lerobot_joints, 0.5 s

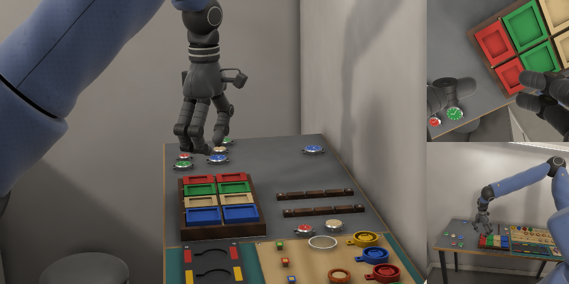R joints 137 16 -125 114 -55 34 -19, 657 -11 93, -1 -1 -100, -92 -39 1, 48, tips 0 -37 162, 15 34 161, -15 34 160. Torso joints 415. Base. Camera -156 -1076 550, 58 75 -32, 78 -62 -5
{"j1.pos": 137.0, "j2.pos": 16.3, "j3.pos": -125.3, "j4.pos": 113.8, "j5.pos": -55.1, "j6.pos": 33.8, "j7.pos": -19.4, "grip.pos": 32, "thumb_x.pos": 0.0, "thumb_y.pos": -36.8, "thumb_z.pos": 162.0, "index_x.pos": 15.2, "index_y.pos": 33.7, "index_z.pos": 160.5, "middle_x.pos": -15.2, "middle_y.pos": 33.9, "middle_z.pos": 160.2, "t1.pos": 414.5, "forward.pos": 0.0, "left.pos": 0.0, "turn_left.pos": 0.0}

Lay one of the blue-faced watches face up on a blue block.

{"j1.pos": 135.8, "j2.pos": 11.2, "j3.pos": -126.5, "j4.pos": 106.9, "j5.pos": -52.8, "j6.pos": 35.7, "j7.pos": -38.1, "grip.pos": 28, "thumb_x.pos": 0.0, "thumb_y.pos": -34.5, "thumb_z.pos": 160.2, "index_x.pos": 15.2, "index_y.pos": 30.7, "index_z.pos": 159.2, "middle_x.pos": -15.2, "middle_y.pos": 32.0, "middle_z.pos": 159.6, "t1.pos": 414.5, "forward.pos": 0.0, "left.pos": 0.1, "turn_left.pos": 0.0}
